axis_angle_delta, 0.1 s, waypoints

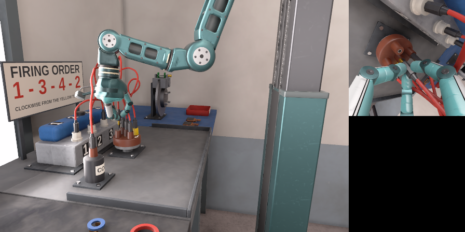R 441 52 947, 8 -56 -82, 1 -83 56, 11, tips 0 -10 150, 14 8 152, -14 8 152. Base. Camera 98 814 1130, 19 -96 -22, -98 -19 2

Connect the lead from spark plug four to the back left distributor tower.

position: 0.7 -0.7 -0.5; rotation: -0.93 -0.34 0.17 0.4; gripper: 0.0; thumb: 0.0 0.4 -0.2; index: -1.3 -0.4 -0.6; middle: 1.3 -0.6 -0.6
base: 0.0 0.0 0.0
